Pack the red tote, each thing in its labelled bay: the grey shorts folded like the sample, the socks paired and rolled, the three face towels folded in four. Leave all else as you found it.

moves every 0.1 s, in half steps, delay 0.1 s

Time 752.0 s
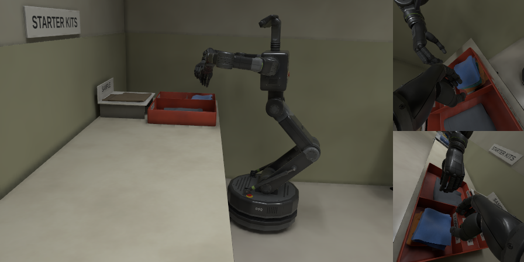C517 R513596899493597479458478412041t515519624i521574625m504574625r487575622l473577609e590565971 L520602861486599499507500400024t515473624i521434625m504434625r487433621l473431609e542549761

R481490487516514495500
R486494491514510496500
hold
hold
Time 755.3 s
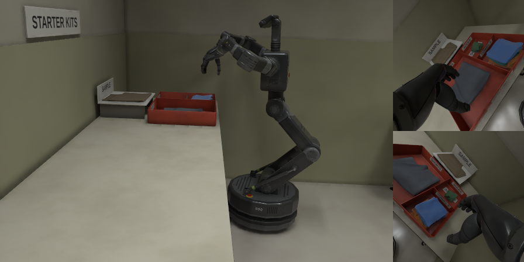C517 R530572909500600500403500476080t515499624i521594626m504594625r487594622l473596607e604535975 L525575817500600500590500456080t515501625i521406625m504406625r487405622l473405607e570546732

hold
hold
hold
hold
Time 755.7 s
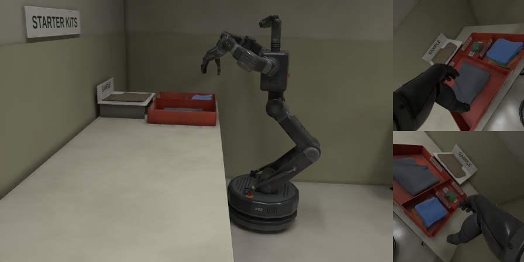C517 R530572909500600500403500476080t515499624i521594626m504594625r487594622l473596607e604535975 L526575817500600500590500456080t515501625i521406625m504406625r487405622l473405607e570546732

hold
hold
hold
hold
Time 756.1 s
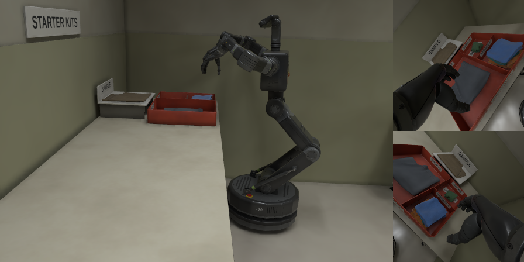C517 R530572909500600500403500476080t515499624i521594626m504594625r487594622l473596607e604535975 L526575817500600500590500456080t515501625i521406625m504406625r487405622l473405607e570546732

done
